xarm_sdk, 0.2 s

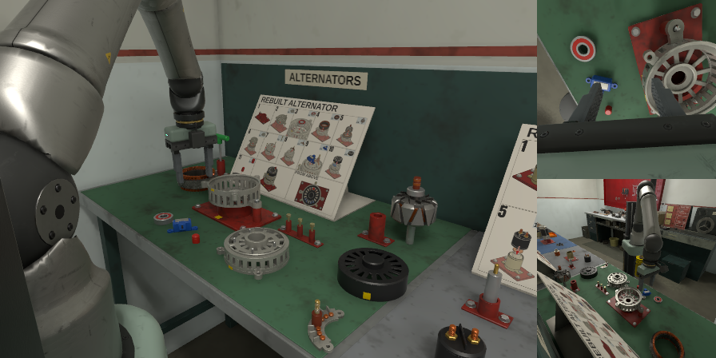R 612 -212 120, 3 -2 -100, 26 -96 3, 64. Base. Camera -272 -118 404, 90 -29 -32, -31 -95 -1
arm.set_servo_cartesian([611.7, -212.5, 119.9, 178.3, -1.5, 15.2])
arm.set_gripper_position(497)
base.move(0.0, 0.0, 0.0)

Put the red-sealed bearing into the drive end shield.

arm.set_servo_cartesian([622.7, -165.4, 101.0, 179.5, -0.6, 15.6])
